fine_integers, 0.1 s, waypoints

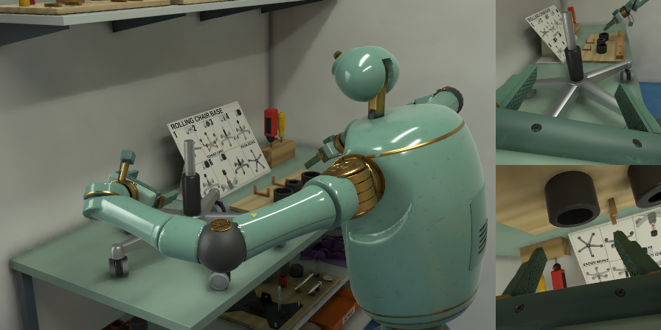R 481 -525 109, 76 -20 -62, 27 96 1, 86. L 561 295 278, 14 -98 -16, -94 -8 -34, 100. Base. Camera -261 1361 750, 45 -84 -31, -88 -47 -2
48076,-52453,10906,3111,22260,-1325,8622,56068,29535,27785,12560,-15504,14526,10018,0,0,0

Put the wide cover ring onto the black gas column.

48973,-52366,8831,3001,22285,-1303,8622,56145,29518,27729,12457,-15515,14578,10018,-6,5,6
